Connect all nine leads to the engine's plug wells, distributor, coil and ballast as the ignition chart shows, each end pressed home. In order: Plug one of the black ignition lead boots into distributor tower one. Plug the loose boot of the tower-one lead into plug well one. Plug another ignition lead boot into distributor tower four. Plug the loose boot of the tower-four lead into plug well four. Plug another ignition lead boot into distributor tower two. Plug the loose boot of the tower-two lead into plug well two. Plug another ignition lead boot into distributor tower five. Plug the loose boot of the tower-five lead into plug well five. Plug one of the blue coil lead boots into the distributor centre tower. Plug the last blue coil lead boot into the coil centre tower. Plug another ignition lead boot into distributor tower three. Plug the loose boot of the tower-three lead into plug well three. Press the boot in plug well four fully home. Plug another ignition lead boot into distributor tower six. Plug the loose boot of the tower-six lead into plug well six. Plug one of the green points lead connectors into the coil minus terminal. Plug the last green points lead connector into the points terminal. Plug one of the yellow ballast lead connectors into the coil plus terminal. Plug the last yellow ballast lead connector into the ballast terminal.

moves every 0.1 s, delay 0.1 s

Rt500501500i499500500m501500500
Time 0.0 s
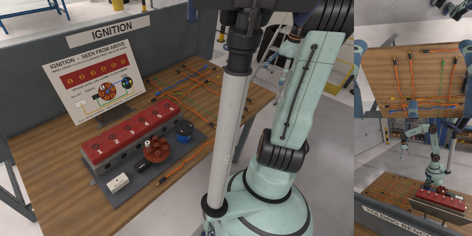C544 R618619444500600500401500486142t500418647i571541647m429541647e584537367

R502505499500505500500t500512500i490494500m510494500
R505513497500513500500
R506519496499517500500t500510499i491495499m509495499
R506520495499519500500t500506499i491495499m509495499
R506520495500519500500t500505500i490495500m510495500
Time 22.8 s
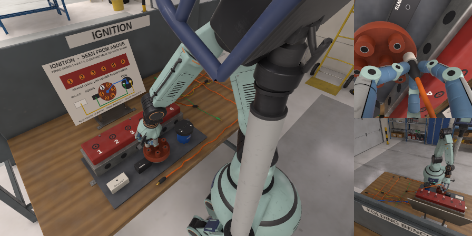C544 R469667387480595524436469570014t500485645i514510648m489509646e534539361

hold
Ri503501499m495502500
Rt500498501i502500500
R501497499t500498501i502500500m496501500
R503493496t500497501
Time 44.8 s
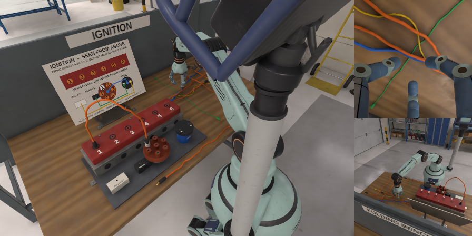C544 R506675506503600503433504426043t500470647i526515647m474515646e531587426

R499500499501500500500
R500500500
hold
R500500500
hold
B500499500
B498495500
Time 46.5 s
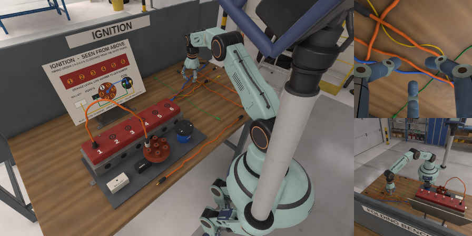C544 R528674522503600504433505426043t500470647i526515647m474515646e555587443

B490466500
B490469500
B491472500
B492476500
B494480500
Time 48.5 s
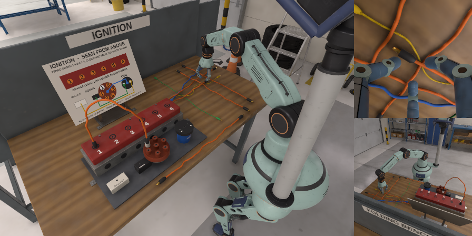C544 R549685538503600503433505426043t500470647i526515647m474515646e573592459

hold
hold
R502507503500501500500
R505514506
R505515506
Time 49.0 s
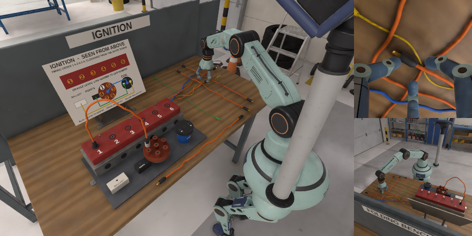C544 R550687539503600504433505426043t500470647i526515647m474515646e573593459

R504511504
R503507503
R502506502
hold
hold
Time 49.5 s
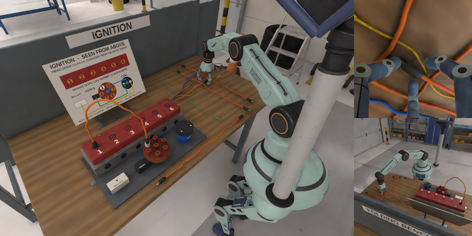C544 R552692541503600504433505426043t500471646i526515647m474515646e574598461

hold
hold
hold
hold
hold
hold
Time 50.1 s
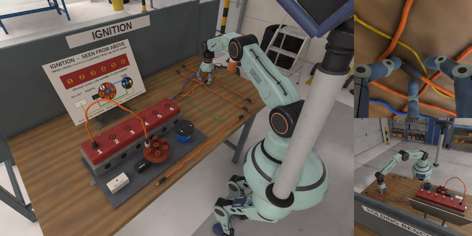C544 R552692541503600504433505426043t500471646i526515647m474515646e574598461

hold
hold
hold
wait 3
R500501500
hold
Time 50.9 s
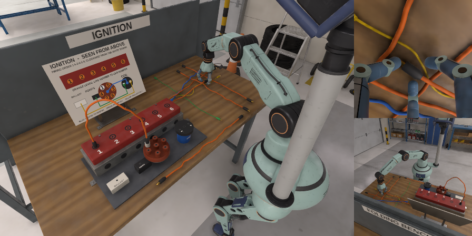C544 R552692541503600504433505426043t500470646i526515647m474515646e574598461

R500501500
Rt500500501
R500501500
hold
hold
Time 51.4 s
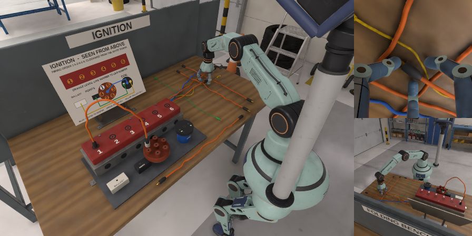C544 R552692541503600504433505426043t500470647i526515647m474515646e574598461

hold
hold
Rt500500499
Ri497498501m504498501
hold
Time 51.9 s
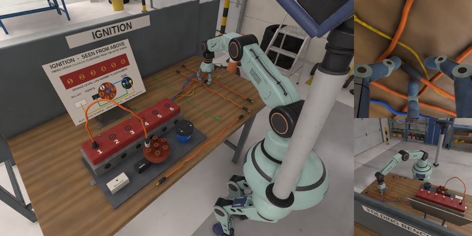C544 R552692541503600504433505426043t500470647i525515647m475515646e574598461

Ri496498501
Ri496498501m503498501
Ri495497500m504498501
Ri494497499m504497500
Ri494496499m506497499
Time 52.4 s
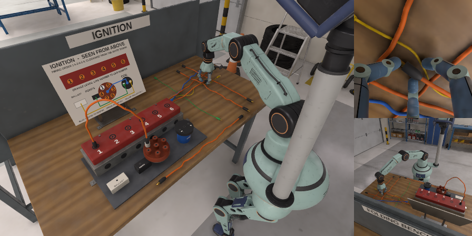C544 R552692541503600504433505426035t500470646i520512648m479512648e574598461

Ri495497498m506496498
Ri497498499
hold
Ri497499500m505498499
Ri495498499m506497499
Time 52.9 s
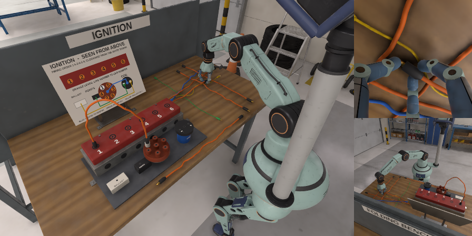C544 R552692541503600504433505426026t500470646i515508647m485508647e574598461

Ri494497498m506498498
Ri493497497m507498497
hold
hold
R499500499505500495500i499500499m500500499
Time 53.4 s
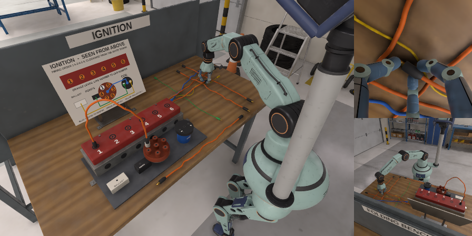C544 R552692541503600504433505426025t500470646i514507647m486507647e574598461

R498500498511500490500i498501499
R497500497514500488500m501501499
R497499497514500487500i497502499m503501499
R497499497513500487500i496501499m505501499
R497500498513500488500i495500498m506500498
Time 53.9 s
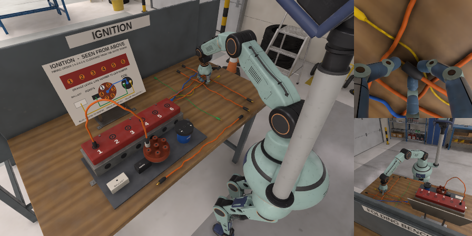C544 R552692540522594524436533430026t500470646i514509647m485508647e566591455

R497500498514500488500
R498500497514500487500
R497501497514500487500
R497501497514500487500
R498501498514500487500
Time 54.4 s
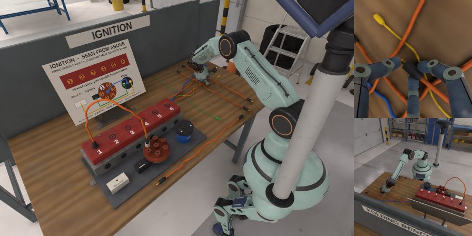C544 R551692540543578546447563443026t500470646i514509647m486509647e558591450

R498501498514500487500
R498501498514500487500i503498501m498499501
R498501498513500488500i504497502m496498502
R499501499508500492500m496499502
Ri501500500m499501501
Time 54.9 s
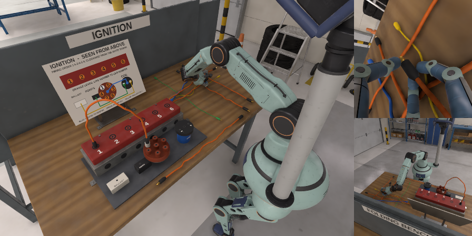C544 R550691539557553563464585461024t500470646i514507647m487506647e551599448

Ri499501499
Rm500501500
hold
Ri498500500
R501501500m500501500
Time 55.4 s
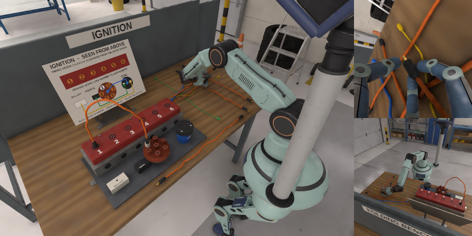C544 R550691539558552563465586462024t500470646i514508647m487507647e551599448

Ri497500500
R501501500i497500499m500502499
Rm501503499
Ri499500499m502504499
Ri501500499m502504500
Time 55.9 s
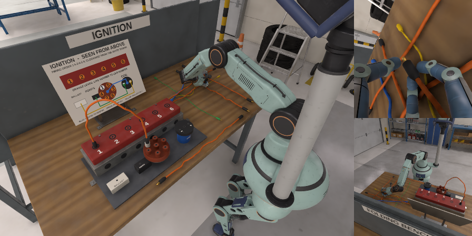C544 R551691539558552563465586462024t500470646i512508647m486507646e551599448

Ri502500500
Ri503500500m503502501
Ri501500500m501500501
hold
Ri499500500m501499499
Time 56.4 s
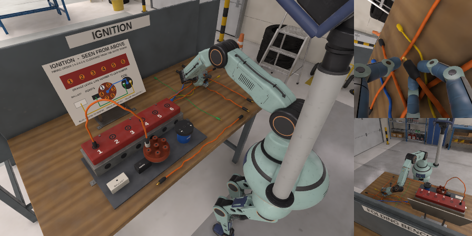C544 R550691539558552563465585462025t500470646i515508646m486508647e551599448

Rm501500499
hold
hold
Rt500504500i497499500m502500500
Rt500503501
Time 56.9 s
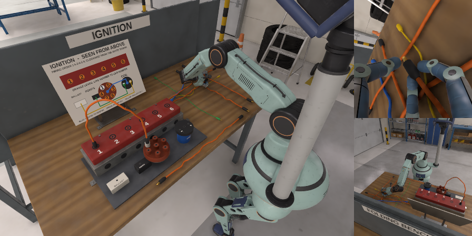C544 R551691539558552563465585462025t500471646i514508647m486507646e551599448

Rt500503501i497498500m503500500
Rt500503501i497498500m504501500
Rt500504501m505502500
Rt500505500i497498499m506502499
Rt500506499i497498498m506502498
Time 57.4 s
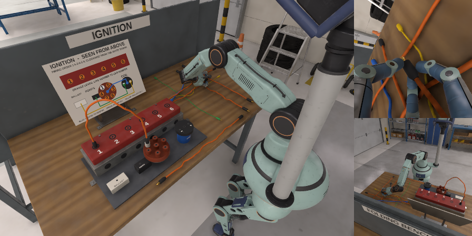C544 R550691539558552563465585462018t500476648i512507647m487507648e551599448

Rt500507499i498499499
Rt500507498i499500499
Rt500508497i500501499m504501498
Rt500509496i500501499m503499498
Rm503498498
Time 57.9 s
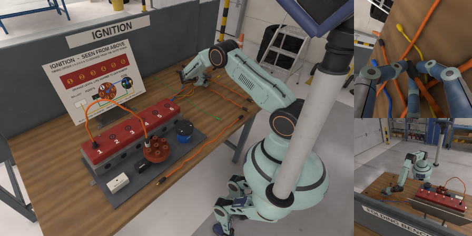C544 R551691539558552563465585462015t500483646i513508647m488509647e551599448

hold
hold
hold
hold
hold
hold
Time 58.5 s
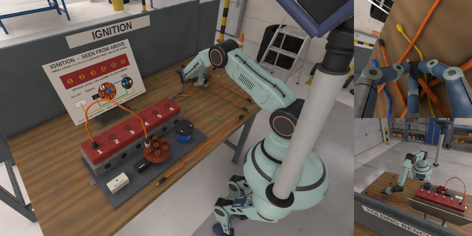C544 R551691539558552563465585462014t500487645i514509647m487508647e551599448

hold
hold
hold
hold
hold
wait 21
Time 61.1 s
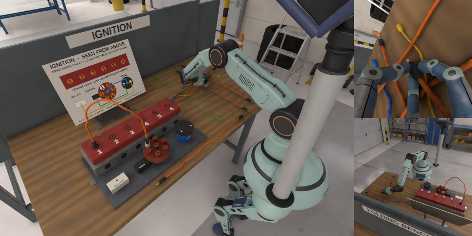C544 R551691539558552563465585462014t500487645i514509647m487508647e551599448

hold
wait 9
R500492500t500497501i499498499m501499499
R500482502501500500500t500502499i491494496m508495496
R502470506503502501500t500508496i485490491m514491491
R505461510505505503500t500511495i483490490m517490490
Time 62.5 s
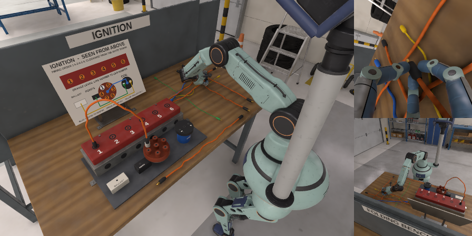C544 R550687539558552563465586462014t500486645i514508647m487508647e551596448

R509455515507508504500i483491490
R511451519509510505500t500511495i483491490m517491490
R513450520511511507500
R516451520512511507500i482490489m518490489
R518451518512512507500
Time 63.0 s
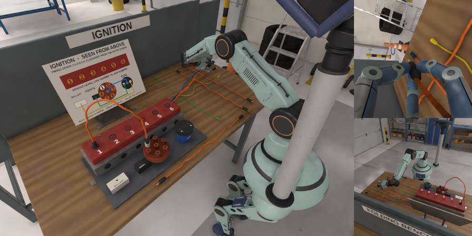C544 R556663548563548561453586481011t500487645i513507646m488506646e557587447

R519452516512512508500t500511494
R519451514513512508500t500512494i481490488
R520452512512512508500m519490488
R521452510512512508500
R523452508513513508500
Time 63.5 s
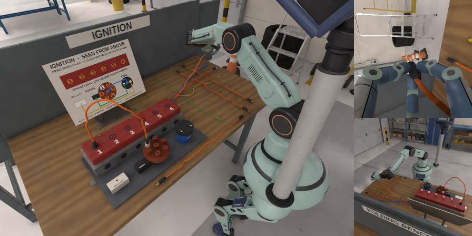C544 R567633556570544556438577516011t500487645i513507646m488506646e564581448

R522454505512512508500
R523452503512512508500
R524453500512512508500
R524454497512512509500
R523454495513511509500
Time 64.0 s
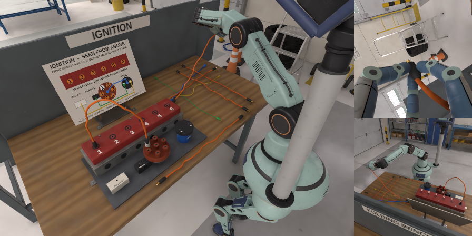C544 R579610558575544550434562544011t500487645i513507646m488507646e569576448

R524455493513511509500
R524456489512511508500
R523457486512511509500
R520458480513511509500
R517462474512511509500
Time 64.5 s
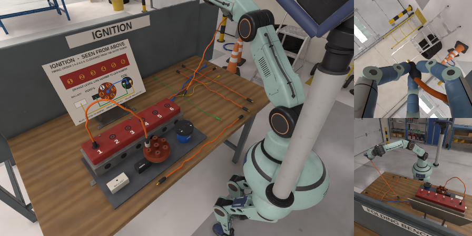C544 R592586552577546545438537569011t500487645i513507646m489507646e576568444

R510471462511511510500
R503480453510511511500
R498488448507511510500
R495493446505511510500
R494496446505512510500
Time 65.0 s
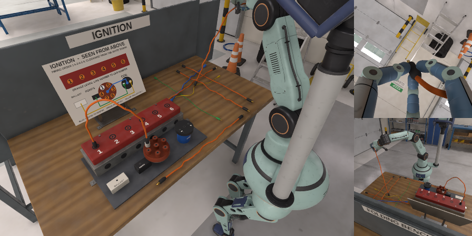C544 R596572531577551539449510586011t500487645i514507646m489507646e581551427

R495497445504513510500
R495498445504513509500
R494499449503512508500
R496499469501508505500
hold
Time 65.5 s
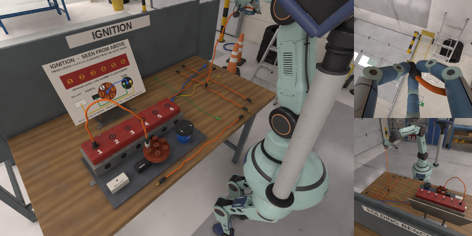C544 R594570501575560528468495595011t500487645i514506646m489507646e586540406

R499501501499501501500
hold
hold
hold
hold
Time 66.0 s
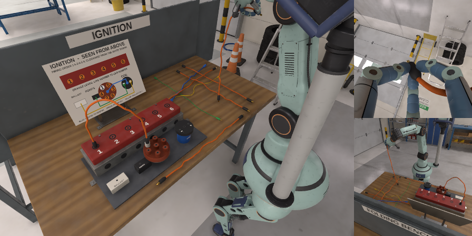C544 R593570498575561526471494596011t500487645i514506646m489507646e586540406

R499500500
hold
hold
hold
hold
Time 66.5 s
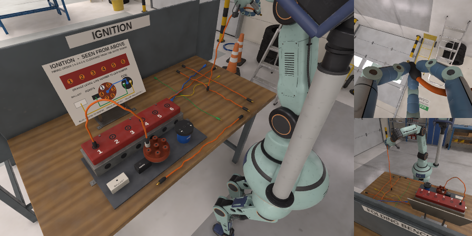C544 R593570498575561526471494596011t500487645i514506646m489507646e586540406

hold
hold
hold
hold
hold
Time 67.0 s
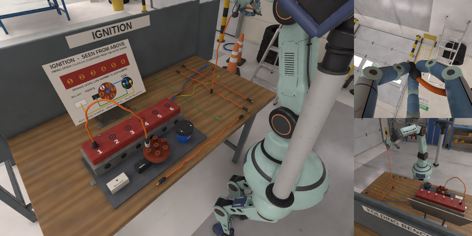C544 R593570498575561526471494596011t500487645i514506646m489507646e586540406

hold
hold
hold
hold
hold
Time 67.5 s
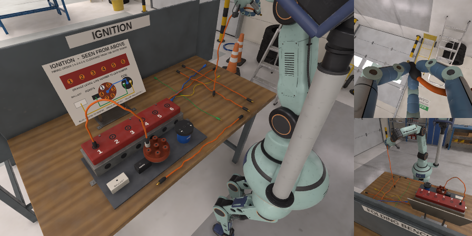C544 R593570498575561526471494596011t500487645i514506646m489507646e586540406

R497500477502505504500
R494500454503510507500
R492500444504512508500
R490503445503512508500
R487505448502512508500
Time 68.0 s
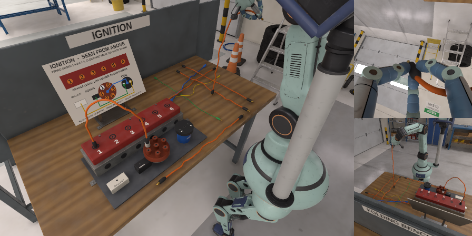C544 R591571482572566520483488598011t500487645i514506646m489507646e590537396

R484507449502511507500
R480509450502509507500
R476512452501507508500
R470515457500504508500
R465518462500501508500
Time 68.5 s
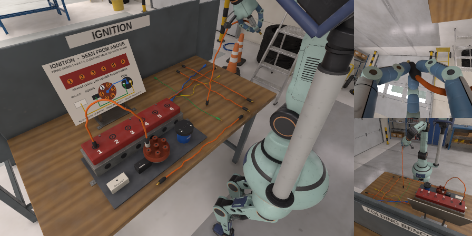C544 R579576452565575512502483598011t500487645i514506646m489507646e599534383

R460520467500499508500
R458521470499497508500
R457521472499495508500
R456522473499494508500
R456522473499494508500
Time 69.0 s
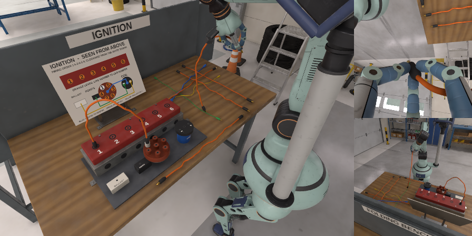C544 R557588436555582516498482598011t500487645i514506646m489507646e598534385

R456522472499494508500
R457522472500494508500
R457522472500493509500
R458522471499493509500
R460522470499493508500
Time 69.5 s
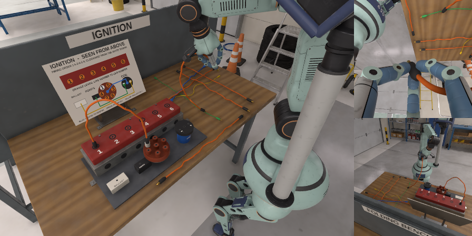C544 R536599422542588522489481598011t500487645i514506646m489507646e592535387

R460523470500493509500
R460524469500494509500
R461525469500494509500
R461526470501493510500
R461527470501493511500
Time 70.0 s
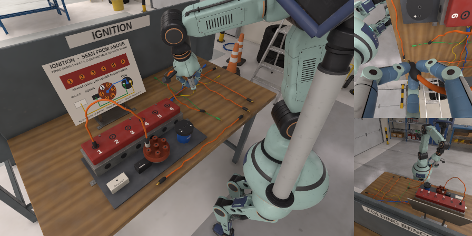C544 R512613404525593527480478595011t500487645i514506646m489507646e580538386

R462527470501493511500
R463528471501493511500
R462530471501492511500
R463530472500492511500
R463531471500492512500
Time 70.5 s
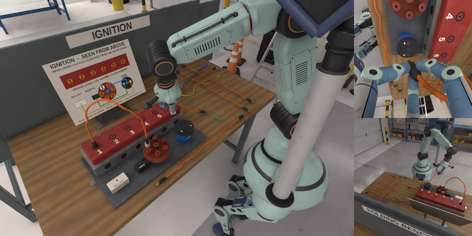C544 R491628389504595531472471592011t500487645i514506646m489507646e568542381

R466534472500492512500
R469536474500491511500
R474540479499492509500
R480543485499494506500
R488539493499497504500
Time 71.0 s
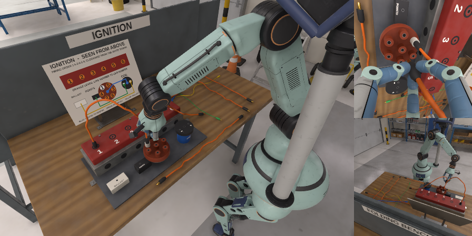C544 R475646377484594531466466588011t500487645i513506646m488507646e559546377

R494531499499498502500
R498517501
R500505500i482490489
R500501500
hold
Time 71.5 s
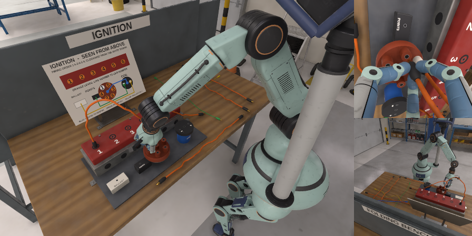C544 R471659375481594529464466587011t500487645i513506646m488506646e552551375

R500500500
hold
hold
hold
hold
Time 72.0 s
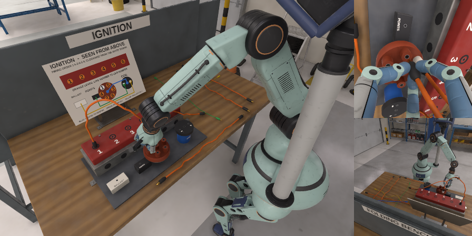C544 R471659375480594529464466587011t500487645i513506646m489507646e552551375

hold
hold
hold
hold
hold
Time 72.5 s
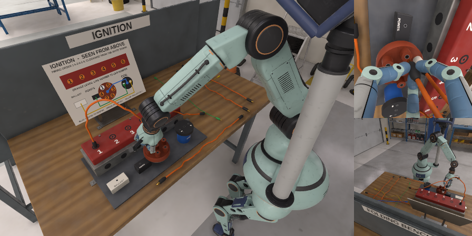C544 R471659375480594529464466587011t500487645i513506646m489507646e552551375

hold
hold
Ri482491490m520491488
hold
hold
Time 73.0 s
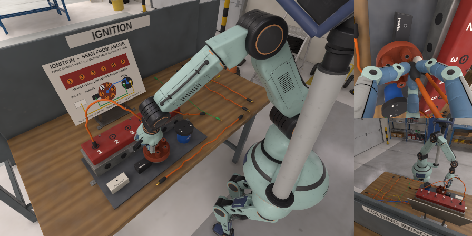C544 R471659375480594529464466587011t500487645i514506646m489507646e552551375

hold
hold
hold
hold
hold
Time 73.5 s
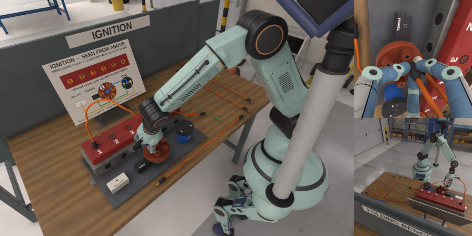C544 R471659375480594529464466587011t500487645i514506646m489507646e552551375

R499505502499500498500
R499510504498500497500
R499509503
R500506501499500499500
R500504500
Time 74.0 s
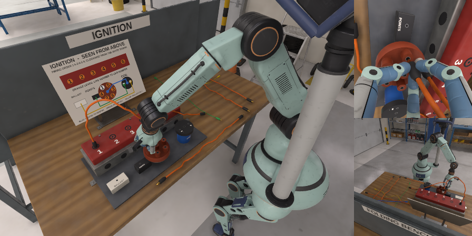C544 R471662376483595527463468587011t500487645i514505646m489507646e550552376

R500505500
R500506500
R500507500
R500508500i480492489m519489488
R500509500
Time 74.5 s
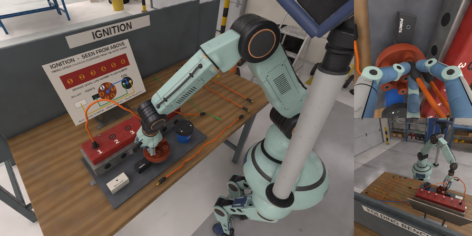C544 R471665376483595527463469588011t500487645i514506646m489508646e549553376

R500509500
R500510500
R500512501
R500513501
Ri481490489m517488489
